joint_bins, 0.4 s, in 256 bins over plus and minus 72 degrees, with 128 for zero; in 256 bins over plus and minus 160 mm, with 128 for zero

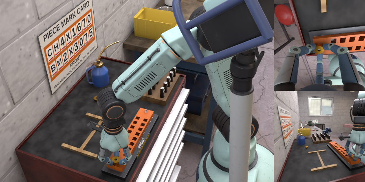R joints -38 6 118 -8 50 168, 306 236 63, 1 0 -100, -58 -81 0, 22, tips 0 -20 147, 16 10 146, -15 10 146. Torso joints 266. Base. Camera -55 838 933, 32 -70 -64, -92 -40 -2

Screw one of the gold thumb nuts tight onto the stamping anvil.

129 128 128 129 127 61 55 128 122 129 133 131 129 123 132 129 128 128 128 128
